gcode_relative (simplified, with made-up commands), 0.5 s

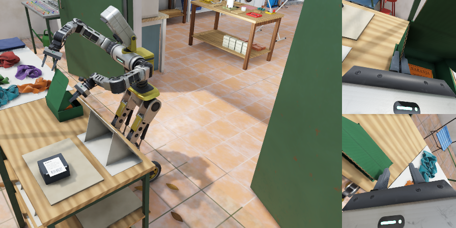R 556 -165 281, 53 10 -84, 78 -45 44, 52. L 515 61 134, 87 2 -48, 4 -100 3, 2. Base. Camera 1055 1688 1114, -54 -64 -55, -78 62 6

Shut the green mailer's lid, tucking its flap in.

T1 G91 G1 X8.3 Y86.9 Z5.8 A-11.6 B8.2 C13.8 S60.0
T2 G91 G1 X0.0 Y0.0 Z0.0 A0.0 B0.0 C0.0 S0.0
